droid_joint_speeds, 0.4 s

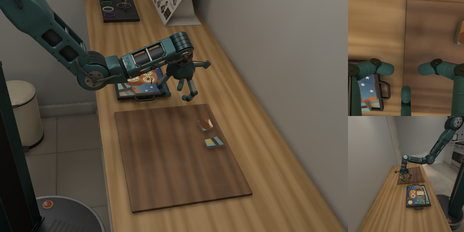R joints -32 28 82 34 -88 127, 452 310 61, -3 0 -100, 2 -100 0, 46, tips 0 -31 136, 27 16 136, -27 15 137. Torso joints 746. Base. Camera 654 -712 809, -15 76 -63, 96 25 7

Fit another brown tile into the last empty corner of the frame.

[0.42, 0.08, -0.17, -0.38, 0.47, 0.61, 0.69, 0.000, 0.000, 0.000, 0.000, 0.000, 0.000, 0.000, 0.000, 0.000, 0.000, 0.000, 0.000, 0.000]
